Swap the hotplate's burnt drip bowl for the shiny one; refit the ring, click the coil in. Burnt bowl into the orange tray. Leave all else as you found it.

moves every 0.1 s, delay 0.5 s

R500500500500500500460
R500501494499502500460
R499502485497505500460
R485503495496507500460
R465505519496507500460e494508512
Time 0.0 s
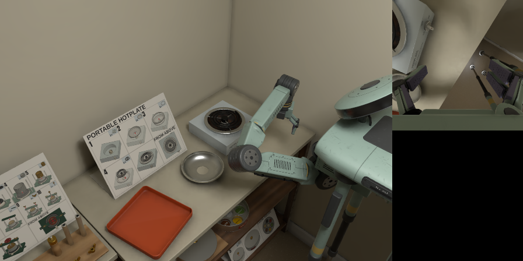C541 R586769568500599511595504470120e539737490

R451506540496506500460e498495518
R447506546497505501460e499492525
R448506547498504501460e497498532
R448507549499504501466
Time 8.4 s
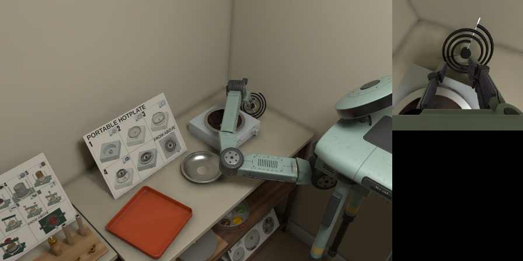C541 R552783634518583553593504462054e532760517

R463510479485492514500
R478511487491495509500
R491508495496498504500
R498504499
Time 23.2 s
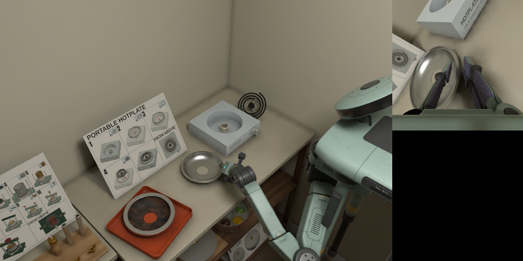C541 R527803542476559577585550488026e590806429

hold
hold
hold
hold
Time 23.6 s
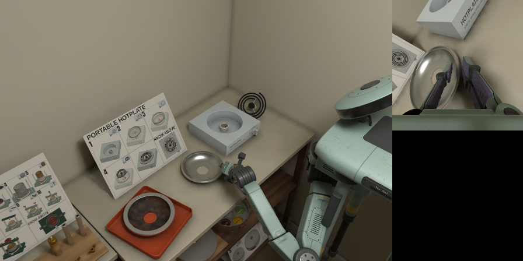C541 R527803542476559577585550488019e590806429

hold
hold
R500487500
R500473503
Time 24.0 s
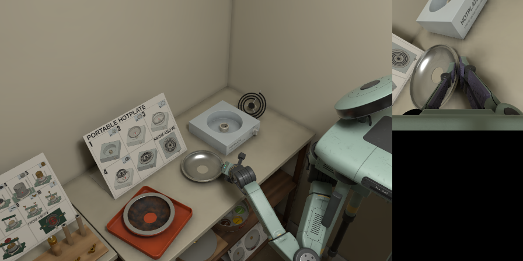C541 R527803542476559577586550488008e590806429

R501460512500497500500
R502456523500493500500
R505460535501491501500
R507466545501489501500
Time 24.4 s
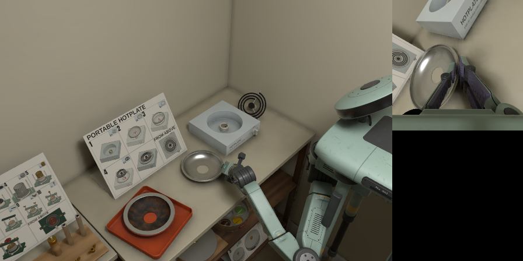C541 R527802542477559577586550487008e590806429

R511474550501489501500
R514480552501490501500
R516485553501490501500
R518489552501490501500
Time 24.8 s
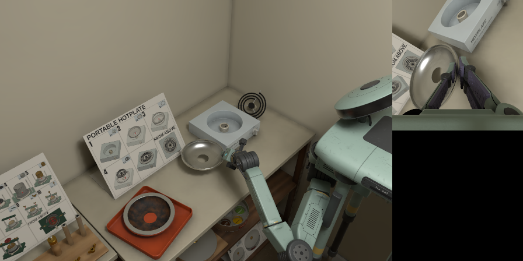C541 R528786548472560575587549493008e581793429

R520492554501491501500
R521495554501491500500
R521497553501491500500
R522500552501492501500e476469578
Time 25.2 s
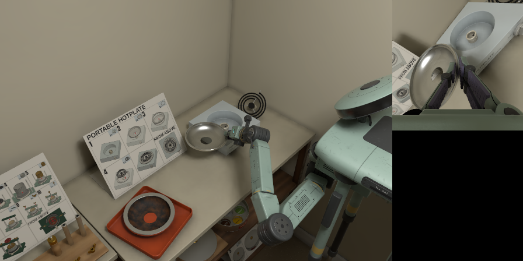C541 R534775572459560569586550508008e558765443

R523503551500493501500e477489584
R523508549500493500500e484495581
R521515543500494500500e493496571
R516518532500496501500e496504553
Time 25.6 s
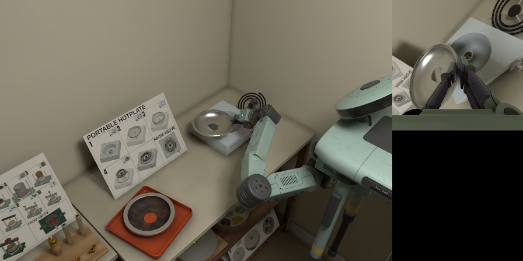C541 R541773592451560563585550519008e545749463

R508515517500498500500e495515531
R503510506500499500500e494517514
hold
R500501500
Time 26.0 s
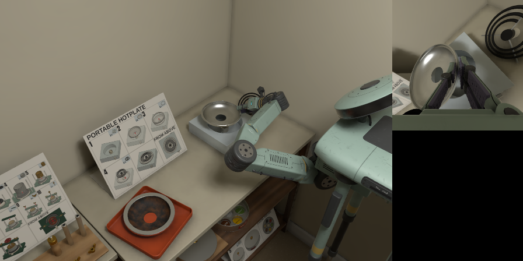C541 R551775613444559558582550528008e536741498

hold
hold
hold
R501507496502500496500
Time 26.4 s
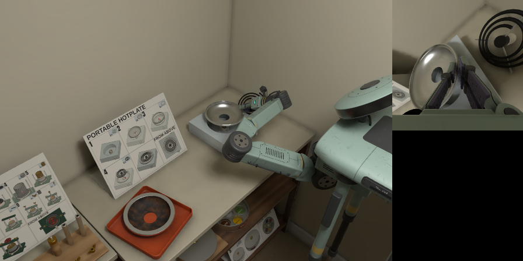C541 R554781619442559556581550531008e535745513

R501514493503500492500
R501515494502500494500
R500511498
R501506500
R500502500500500500500
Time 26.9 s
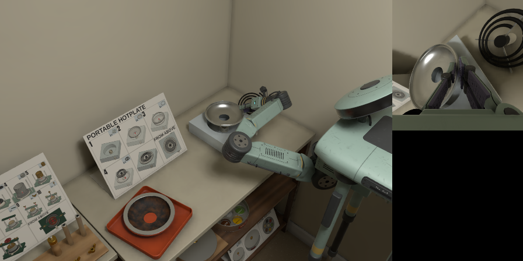C541 R554781619442559556581550531008e534747513

hold
hold
R501500500500500500519
hold
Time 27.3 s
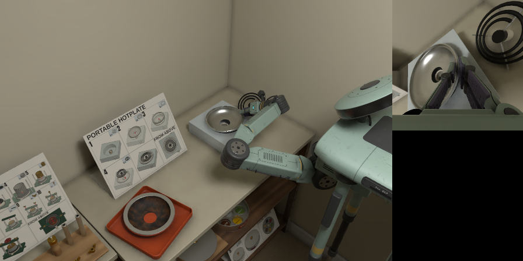C541 R554787618447562558585543532008e533751510

R500500500
hold
hold
hold
